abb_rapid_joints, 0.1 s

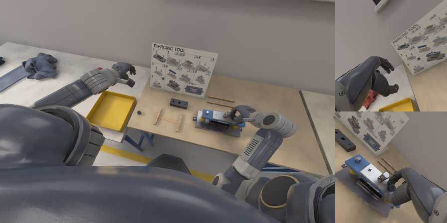R joints 34 5 -12 116 19 -88 -26, 426 -270 137, 1 0 -100, 99 16 1, 30, tips 16 26 124, 24 67 125, 7 75 127, -10 40 66, -21 39 60. L joints 91 74 -99 125 29 -50 53, 471 313 252, 34 2 -94, -94 -6 -34, 43, tips 15 -18 124, 24 -75 126, 6 -75 126, -10 -40 66, -21 -39 59. Torso joints 711. Base. Head 14 62. Camera 95 20 693, 45 11 -88, 25 -97 0
T_ROB_R: MoveAbsJ [33.9,5.0,-12.1,116.2,19.3,-87.8,-25.7], vmax, fine, tool0;
T_ROB_R: g_MoveTo 29.9;
T_ROB_R: Set_thumb [15.7,26.3,124.4];
T_ROB_R: Set_index [23.8,67.4,125.4];
T_ROB_R: Set_middle [7.2,75.0,127.0];
T_ROB_R: Set_ring [-9.8,40.0,66.4];
T_ROB_R: Set_little [-21.3,39.1,59.8];
T_ROB_L: MoveAbsJ [91.3,73.9,-98.9,124.8,29.1,-50.1,53.4], vmax, fine, tool0;
T_ROB_L: g_MoveTo 42.7;
T_ROB_L: Set_thumb [14.8,-17.7,124.3];
T_ROB_L: Set_index [23.8,-75.5,125.5];
T_ROB_L: Set_middle [6.1,-75.4,125.6];
T_ROB_L: Set_ring [-9.9,-39.9,65.7];
T_ROB_L: Set_little [-21.4,-38.9,59.3];
Set_torso [711.4];
Set_base [0.0,0.0,0.0];
Set_head [14.2,62.0];

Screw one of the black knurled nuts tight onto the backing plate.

T_ROB_R: MoveAbsJ [40.0,9.3,-16.7,111.9,25.5,-90.0,-32.3], vmax, fine, tool0;
T_ROB_R: g_MoveTo 26.0;
T_ROB_R: Set_thumb [15.0,25.7,124.3];
T_ROB_R: Set_index [23.7,67.5,125.3];
T_ROB_R: Set_middle [6.0,65.2,124.7];
T_ROB_R: Set_little [-21.1,39.1,60.0];
T_ROB_L: MoveAbsJ [91.4,74.0,-98.8,124.9,29.3,-50.1,53.4], vmax, fine, tool0;
T_ROB_L: g_MoveTo 42.9;
T_ROB_L: Set_thumb [14.3,-17.0,124.3];
T_ROB_L: Set_ring [-9.9,-40.3,65.5];
T_ROB_L: Set_little [-20.9,-39.0,59.1];
Set_base [0.0,-0.1,-0.1];
Set_head [14.2,61.9];
